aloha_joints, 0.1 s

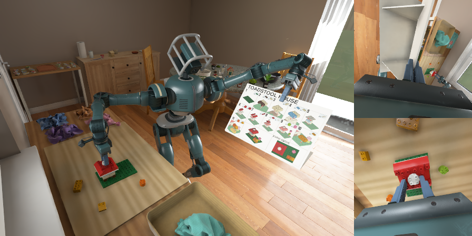R joints 84 106 -83 99 -88 91 -109, 278 -589 127, 0 0 -100, -98 -20 0, 35. L joints 132 39 -112 50 138 -99 34, 542 279 430, 13 -48 -87, 24 -83 50, 3. Torso joints 301. Base. Camera 1108 -616 828, -77 40 -50, 44 90 3
[2.297, 0.674, -1.947, 0.878, 2.414, -1.736, 0.594, 0.03, 1.474, 1.859, -1.444, 1.730, -1.535, 1.596, -1.894, 0.32, 0.301, 0.000, 0.000, 0.000]

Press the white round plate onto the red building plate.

[2.297, 0.677, -1.946, 0.880, 2.416, -1.734, 0.595, 0.00, 1.483, 1.854, -1.389, 1.723, -1.528, 1.660, -1.894, 0.32, 0.302, 0.000, 0.000, 0.000]
